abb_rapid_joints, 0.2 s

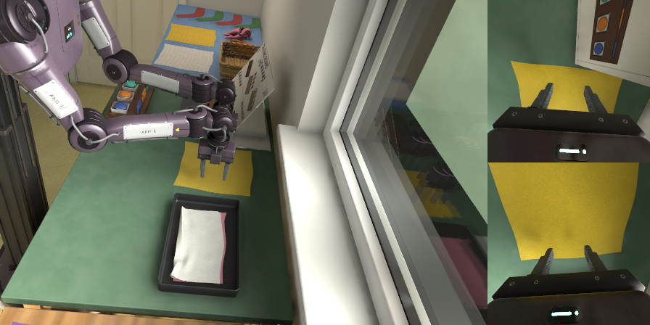R joints 23 -7 -17 71 5 -93 -71, 553 -77 44, 2 0 -100, 100 -9 2, 61. L joints 25 -6 -16 68 15 -92 -94, 570 101 45, 2 0 -100, 100 -9 2, 61. Torso joints 795. Base. Camera 472 -1020 846, 14 78 -61, 99 -5 16
T_ROB_R: MoveAbsJ [22.5,-6.5,-17.3,70.9,4.9,-93.2,-71.2], vmax, fine, tool0;
T_ROB_R: g_MoveTo 60.8;
T_ROB_L: MoveAbsJ [25.0,-6.4,-15.8,67.6,15.3,-92.3,-93.5], vmax, fine, tool0;
T_ROB_L: g_MoveTo 60.9;
Set_torso [795.4];
Set_base [0.0,0.0,0.0];

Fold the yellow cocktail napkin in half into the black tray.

T_ROB_R: MoveAbsJ [23.4,-6.9,-16.8,67.2,4.6,-91.0,-71.2], vmax, fine, tool0;
T_ROB_L: MoveAbsJ [25.9,-7.1,-14.5,63.9,14.6,-89.9,-93.6], vmax, fine, tool0;
